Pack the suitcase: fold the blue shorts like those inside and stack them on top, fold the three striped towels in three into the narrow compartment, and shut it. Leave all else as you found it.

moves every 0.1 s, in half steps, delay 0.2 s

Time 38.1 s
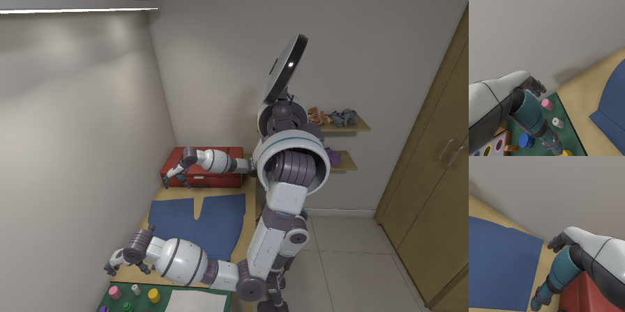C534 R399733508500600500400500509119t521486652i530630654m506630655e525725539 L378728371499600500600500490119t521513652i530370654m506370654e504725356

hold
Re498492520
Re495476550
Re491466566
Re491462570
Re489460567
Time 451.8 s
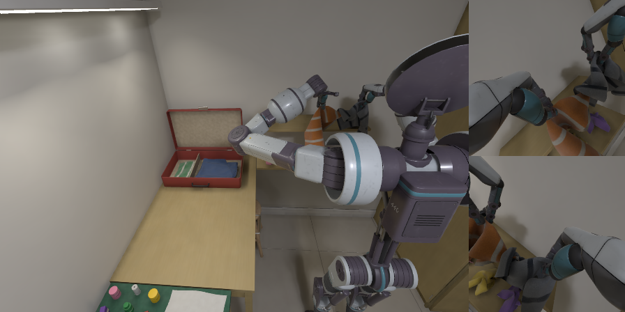C534 R679627547493591541485459590000t524552653i524574657m506567652e747679464 L623627553517593534458537418000t537451653i532431657m506445651e505637478

B502502516
B503503527
L496500501 B504504538
L496500501500502498500 B504505547
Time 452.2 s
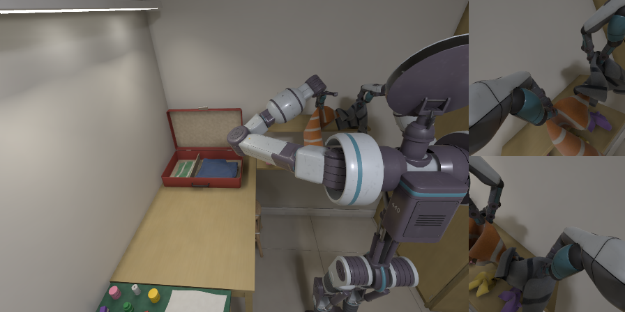C534 R676627549492591541483459589000t524552653i524574657m506567652e744679467 L619627553516593534459537417000t537451653i532431657m506445651e502637475

R498498500 B505505555
B506506563
B507507569
B507507573
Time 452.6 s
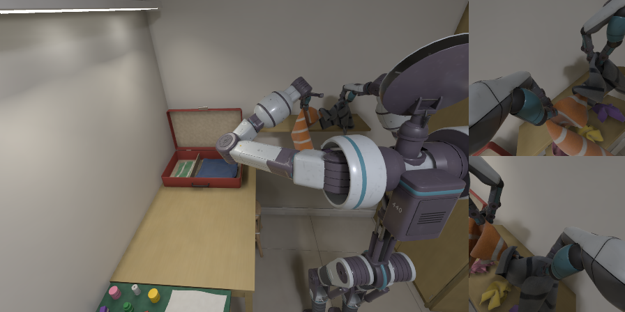C534 R646627556486591539469459586000t524552653i524574657m506567652e724679489 L590627551511593536473538412000t537451653i532431657m506445651e485638451

B507508577
B508508579
B508508579
B507508577
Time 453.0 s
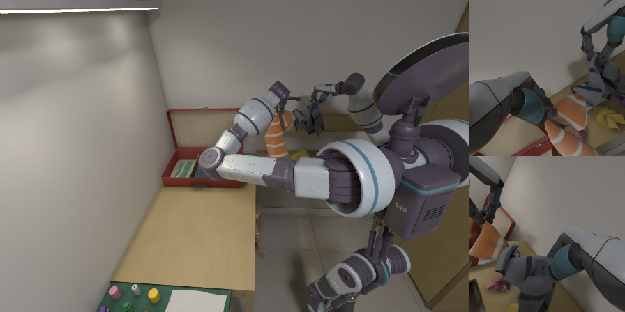C534 R610627558479591535453459578000t525552653i524574657m506567652e703679505 L555628542504593538491538408000t536451653i532430657m506445651e473638427

B507508574
B507507569
B506506564
B505505557
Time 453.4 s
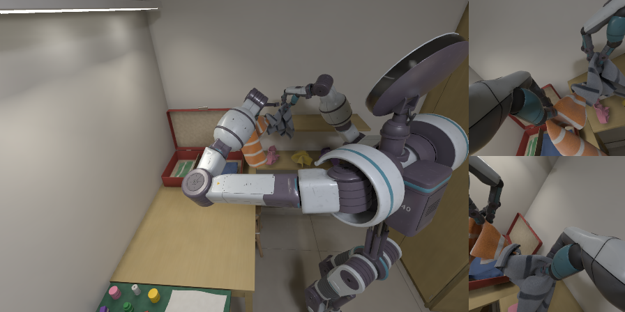C534 R566627550471591529436459565000t525552653i524574657m506567652e669679521 L517627522495593538513538408000t535451653i532430657m506445651e464638391

B505505549
B504504539
B503503529
B502502518
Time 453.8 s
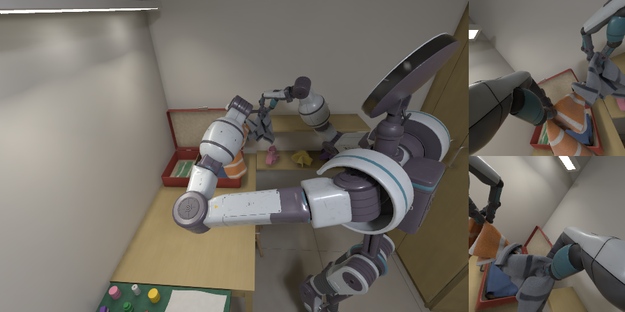C534 R535627538467591524425459552000t525552653i524574657m506566652e642679527 L492627501488592536529538412000t535451653i532430657m506445651e463638364

B501501508
B502499507
B505496516
B510494528
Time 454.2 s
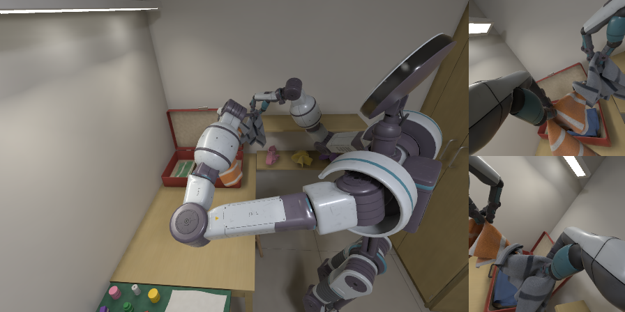C534 R525627532465591522422459547000t525552653i524574657m506566652e632679529 L484627493486592535534538414000t535451653i532430657m506445651e464638354

B514492540
B518491550
B521489560
B524488567
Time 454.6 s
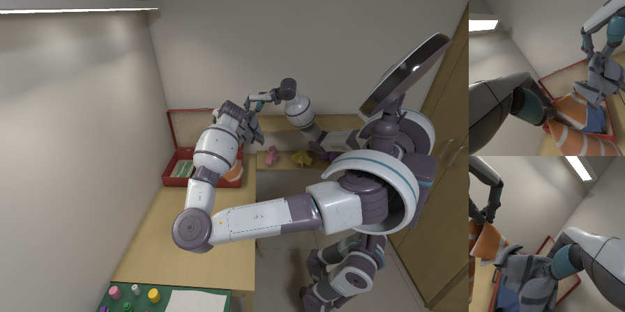C534 R511627528463591518418459540000t525552653i524574657m506566652e614679535 L474627485482592534542538418000t535451653i532430657m506445651e467638342

B526487572
B527487574
B527487576
B527487576
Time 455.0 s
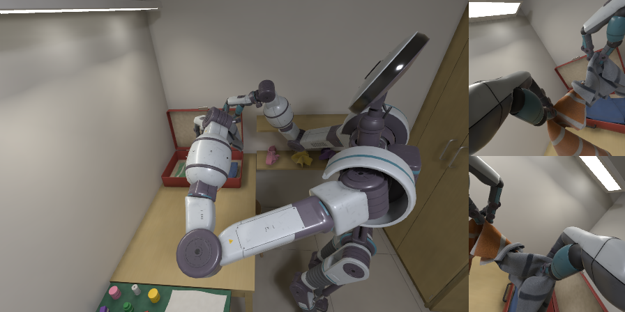C534 R481627513460591510412459522000t526552653i524574657m506566652e579679542 L453627464476592529558538428000t534451653i532430657m506445651e477638322

B526487573
B524488568
B521489561
B518490552
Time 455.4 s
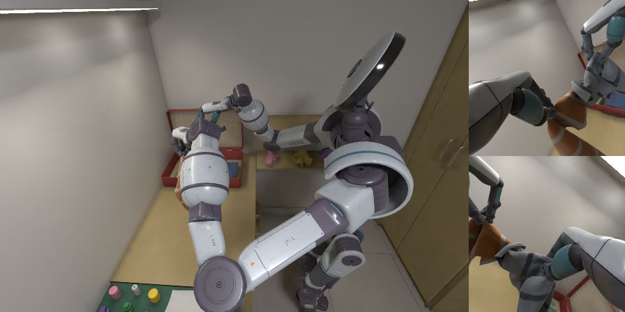C534 R455627494459591502409459504000t526552653i524574657m506566652e550679542 L438627440471593524571538441000t534451653i532430657m506444651e488638308

B515492542
B511494532
B507496520
B503498508
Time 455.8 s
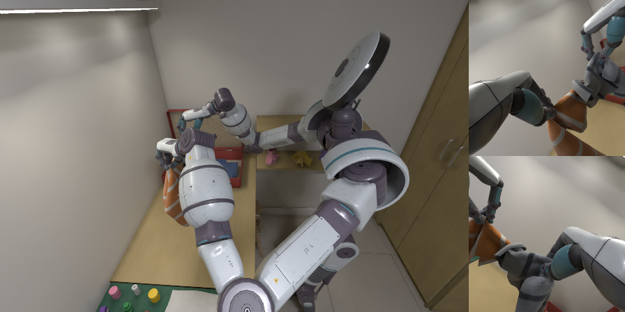C534 R436627473459591495410459488000t526552653i524574657m506566652e520679537 L429627417467593519581538455000t533451653i532430657m506444651e502638295

hold
hold
B500500501
hold
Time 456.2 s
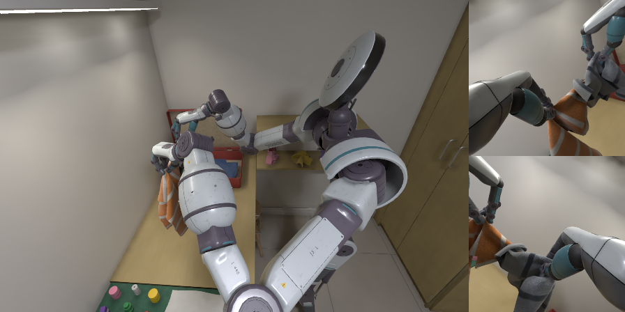C534 R434627470459591494410459486000t526552653i524574657m506566652e518679536 L428627413467593518582538457000t533451653i532430657m506444651e503638294

hold
hold
hold
hold
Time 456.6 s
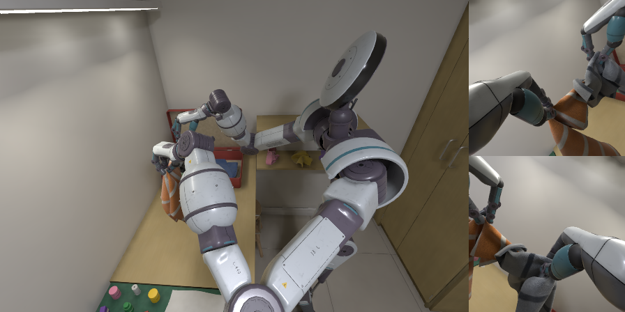C534 R434627469459591494410459485000t526552653i524574657m506566652e517679536 L428627413466593518582538457000t533451653i532430657m506444651e503638294

hold
hold
hold
hold
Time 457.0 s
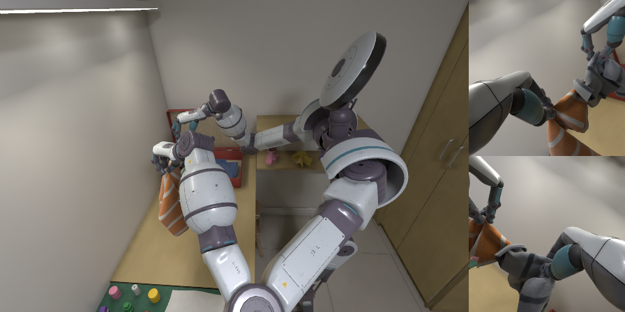C534 R434627470459591494410459485000t526552653i524574657m506566652e517679536 L428627413466593518582538457000t533451653i532430657m506444651e503638294

R500500500 L500500500
hold
hold
hold
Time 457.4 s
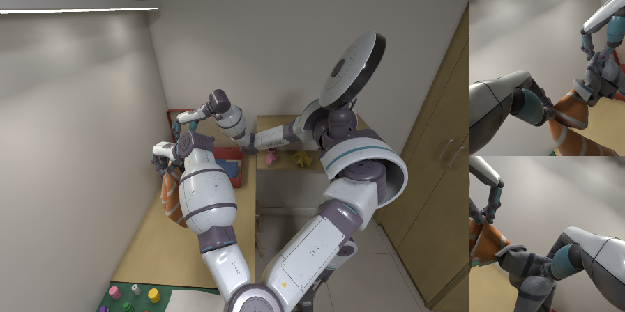C534 R434627469459591494410459485000t526552653i524574657m506566652e517679536 L428627413466593518582538457000t533451653i532430657m506444651e503638294

hold
hold
hold
hold
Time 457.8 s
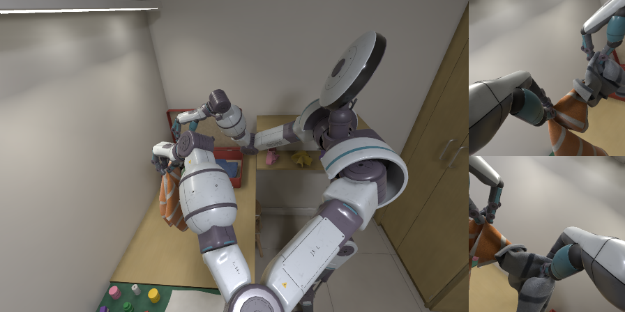C534 R434627469459591494410459485000t526552653i524574657m506566652e517679536 L428627413466593518582538457000t533451653i532430657m506444651e503638294

hold
hold
hold
hold
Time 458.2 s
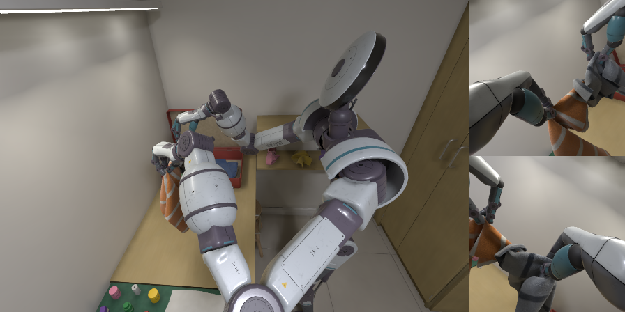C534 R434627469459591494410459485000t526552653i524574657m506566652e517679536 L428627413466593518582538457000t533451653i532430657m506444651e503638294

hold
hold
hold
hold
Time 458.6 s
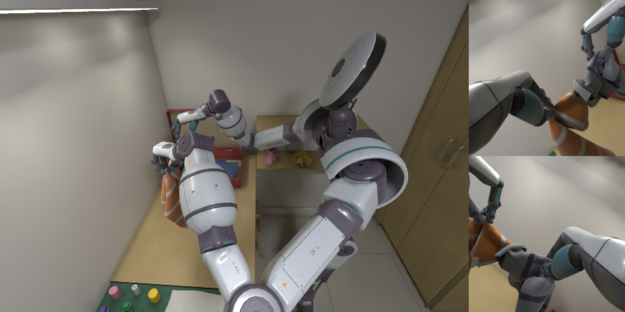C534 R434627469459591494410459485000t526552653i524574657m506566652e517679536 L428627413466593518582538457000t533451653i532430657m506444651e503638294

hold
hold
hold
hold
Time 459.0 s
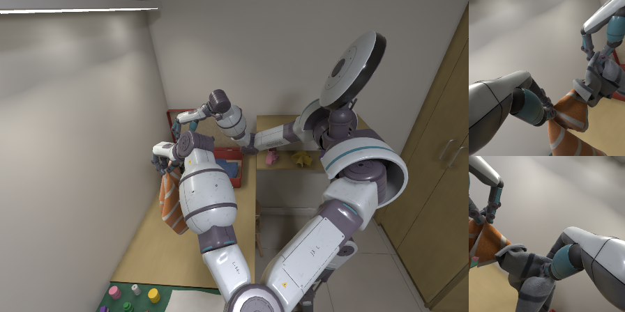C534 R434627469459591494410459485000t526552653i524574657m506566652e517679536 L428627413466593518582538457000t533451653i532430657m506444651e503638294

hold
hold
hold
hold
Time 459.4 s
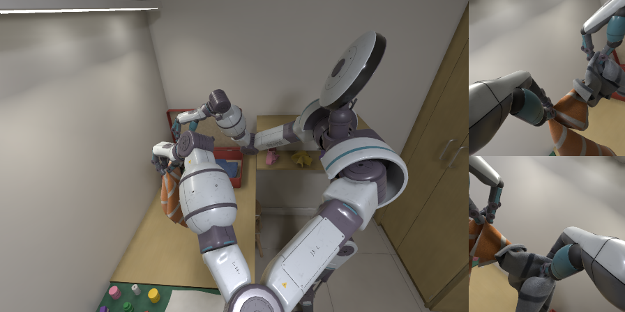C534 R434627469459591494410459485000t526552653i524574657m506566652e517679536 L428627413466593518582538457000t533451653i532430657m506444651e503638294

hold
hold
hold
hold
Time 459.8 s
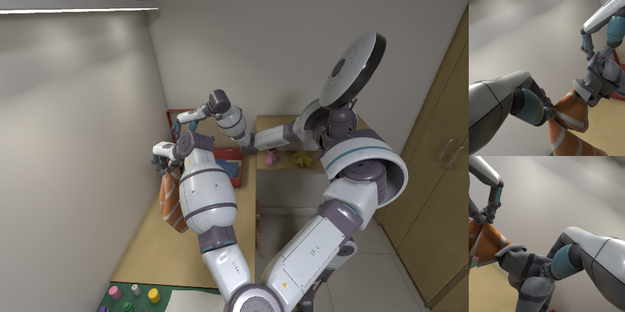C534 R434627469459591494410459485000t526552653i524574657m506566652e517679536 L428627413466593518582538457000t533451653i532430657m506444651e503638294

hold
hold
hold
hold
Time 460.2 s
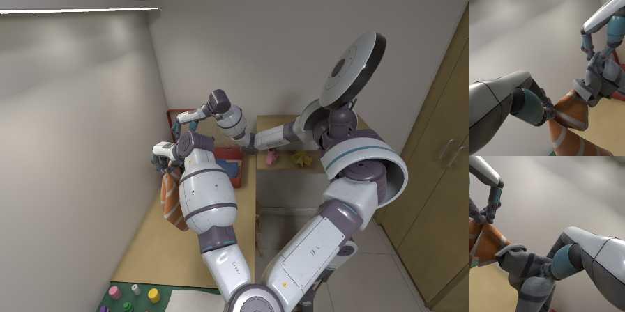C534 R434627469459591494410459485000t526552653i524574657m506566652e517679536 L428627413466593518582538457000t533451653i532430657m506444651e503638294

hold
hold
hold
hold
